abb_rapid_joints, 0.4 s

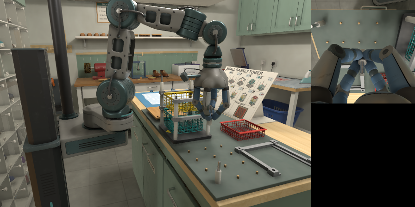R joints 76 -40 2 109 0 69 -73, 362 -355 171, 0 0 -100, 80 60 0, 10, tips 0 -14 156, 12 0 157, 0 15 157, -16 0 157. Torso joints 586. Base. Camera -86 -868 391, 42 87 -26, 90 -43 -1
MoveAbsJ [76.4,-40.1,1.6,108.7,0.2,69.2,-73.1], vmax, fine, tool0;
g_MoveTo 9.8;
Set_thumb [0.0,-14.2,156.3];
Set_index [12.2,0.0,157.3];
Set_middle [0.0,14.6,156.9];
Set_ring [-16.5,0.0,156.5];
Set_torso [585.8];
Set_base [0.0,0.0,0.0];

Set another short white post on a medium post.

MoveAbsJ [65.9,-41.1,-1.1,100.8,0.9,79.9,-62.3], vmax, fine, tool0;
g_MoveTo 0.0;
Set_thumb [0.0,-2.2,149.5];
Set_index [-8.7,0.0,145.1];
Set_middle [0.0,-5.3,145.0];
Set_ring [2.4,0.0,145.6];
Set_base [0.2,0.0,0.0];
